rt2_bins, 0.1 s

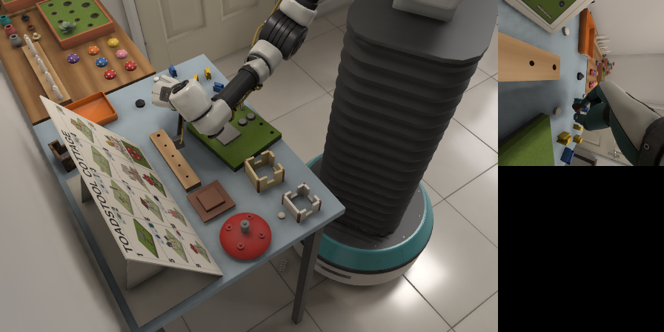R 347 -503 844, -68 -10 -73, 16 -99 -1, 0, tips 15 38 124, 16 57 126, 7 44 64, -10 42 57, -21 41 52. Base. Camera 1009 54 1684, -53 -28 -80, -45 89 -2

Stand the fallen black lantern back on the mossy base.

0 127 128 133 130 116 128 255 128 128 128 128 128 128 128 128 128 128 128 128 128 128 128 128 128 128
